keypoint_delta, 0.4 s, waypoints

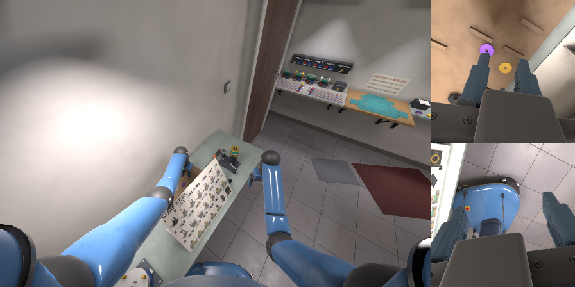R 236 727 394, 0 100 0, 100 0 -2, 94. L -189 851 529, 0 100 0, 96 0 -28, 34. Base. Camera 962, 0 72 69, 100 0 0

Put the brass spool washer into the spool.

R503502503499500499499500499 L503501502498500500498500500 B490510500
